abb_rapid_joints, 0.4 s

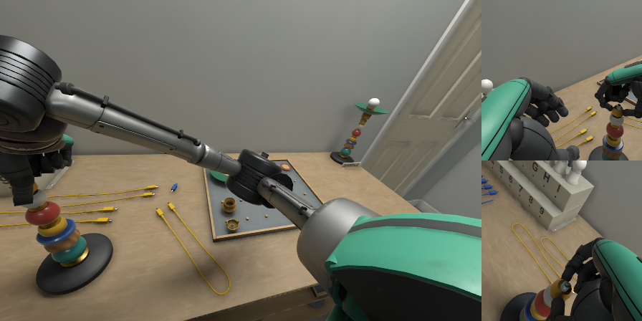R joints 85 19 -56 108 45 -99 73, 528 46 229, 0 24 -97, 100 0 0, 12, tips 18 27 107, 18 63 108, 6 44 67, -10 42 59, -21 40 54. L joints 76 47 -23 81 108 -88 -4, 563 210 326, -22 -57 -79, -73 63 -26, 39, tips 15 -20 124, 21 -74 125, 4 -74 125, -12 -75 122, -27 -77 109. Torso joints 165. Base. Head -41 24. Camera 172 -60 474, 58 -60 -55, -64 -76 15
T_ROB_R: MoveAbsJ [84.6,18.6,-55.8,107.8,45.0,-99.1,73.0], vmax, fine, tool0;
T_ROB_R: g_MoveTo 12.0;
T_ROB_R: Set_thumb [17.7,26.7,106.6];
T_ROB_R: Set_index [17.7,63.4,107.8];
T_ROB_R: Set_middle [6.4,43.9,66.8];
T_ROB_R: Set_ring [-9.6,41.6,59.3];
T_ROB_R: Set_little [-21.1,40.5,53.6];
T_ROB_L: MoveAbsJ [75.8,46.6,-23.4,81.3,107.8,-87.6,-3.6], vmax, fine, tool0;
T_ROB_L: g_MoveTo 39.2;
T_ROB_L: Set_thumb [14.7,-20.0,124.2];
T_ROB_L: Set_index [21.0,-74.0,125.4];
T_ROB_L: Set_middle [4.1,-74.4,124.9];
T_ROB_L: Set_ring [-12.4,-75.0,121.7];
T_ROB_L: Set_little [-27.5,-76.7,109.3];
Set_torso [164.7];
Set_base [0.0,0.0,0.0];
Set_head [-40.9,24.0];

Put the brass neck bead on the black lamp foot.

T_ROB_R: MoveAbsJ [83.8,19.0,-56.2,108.3,44.5,-98.5,73.1], vmax, fine, tool0;
T_ROB_R: g_MoveTo 10.9;
T_ROB_R: Set_thumb [16.7,26.7,106.6];
T_ROB_R: Set_index [17.7,62.4,107.8];
T_ROB_R: Set_middle [6.4,44.1,66.2];
T_ROB_R: Set_ring [-9.7,41.8,59.0];
T_ROB_R: Set_little [-20.7,40.5,53.6];
T_ROB_L: g_MoveTo 39.1;
T_ROB_L: Set_thumb [14.8,-19.6,124.3];
T_ROB_L: Set_index [20.9,-73.2,125.1];
T_ROB_L: Set_middle [4.1,-74.2,124.7];
T_ROB_L: Set_ring [-12.4,-74.6,121.7];
T_ROB_L: Set_little [-27.5,-76.5,109.3];
Set_base [-0.1,0.0,0.0];
